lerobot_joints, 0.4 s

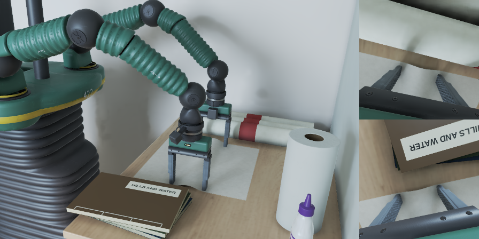R joints 6 65 23 68 -26 53 -70, 611 -135 853, 0 0 -100, -100 0 0, 86. L joints 7 63 17 69 -19 51 -76, 611 170 853, 0 0 -100, 100 0 0, 85. Torso joints 674. Base. Camera 846 -984 1392, -28 89 -37, 95 31 3
{"right_j1.pos": 6.2, "right_j2.pos": 64.5, "right_j3.pos": 22.9, "right_j4.pos": 67.6, "right_j5.pos": -26.0, "right_j6.pos": 52.6, "right_j7.pos": -69.7, "right_grip.pos": 78, "left_j1.pos": 6.8, "left_j2.pos": 63.0, "left_j3.pos": 17.0, "left_j4.pos": 68.7, "left_j5.pos": -19.4, "left_j6.pos": 50.8, "left_j7.pos": -76.4, "left_grip.pos": 77, "t1.pos": 674.1, "forward.pos": 0.0, "left.pos": 0.0, "turn_left.pos": 0.0}

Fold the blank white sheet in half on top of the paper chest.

{"right_j1.pos": 5.9, "right_j2.pos": 64.4, "right_j3.pos": 22.6, "right_j4.pos": 67.8, "right_j5.pos": -26.2, "right_j6.pos": 52.5, "right_j7.pos": -69.4, "right_grip.pos": 73, "left_j1.pos": 6.8, "left_j2.pos": 63.2, "left_j3.pos": 16.8, "left_j4.pos": 68.5, "left_j5.pos": -19.6, "left_j6.pos": 51.1, "left_j7.pos": -76.4, "left_grip.pos": 74, "t1.pos": 674.0, "forward.pos": 0.0, "left.pos": 0.2, "turn_left.pos": 0.0}
